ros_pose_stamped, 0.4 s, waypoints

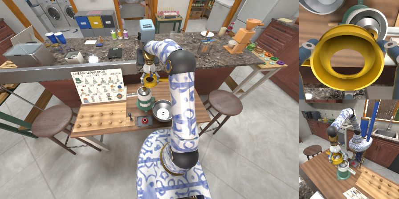R 591 79 262, 0 0 -100, 47 88 0, 111, tips 0 -67 147, 54 30 147, -55 30 147. Base. Head -6 54. Camera 13 143 800, 58 -7 -81, -11 -99 0
pose: {position: {x: 0.5911, y: 0.0786, z: 0.2622}, orientation: {x: -0.242, y: -0.970, z: 0.001, w: 0.001}}
gripper: {position: 0.1113}
thumb: {thumb_x: 0.0000, thumb_y: -0.0669, thumb_z: 0.1473}
index: {index_x: 0.0535, index_y: 0.0302, index_z: 0.1468}
middle: {middle_x: -0.0547, middle_y: 0.0304, middle_z: 0.1467}
base: {forward: 0.0000, left: 0.0000, turn_left: 0.000}
head: {pan: -0.113, tilt: 0.943}

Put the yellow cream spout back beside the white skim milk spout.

pose: {position: {x: 0.5583, y: 0.1266, z: 0.2522}, orientation: {x: -0.241, y: -0.970, z: 0.001, w: 0.004}}
gripper: {position: 0.0971}
thumb: {thumb_x: 0.0000, thumb_y: -0.0512, thumb_z: 0.1484}
index: {index_x: 0.0304, index_y: 0.0179, index_z: 0.1456}
middle: {middle_x: -0.0314, middle_y: 0.0159, middle_z: 0.1456}
base: {forward: 0.0003, left: -0.0003, turn_left: 0.001}
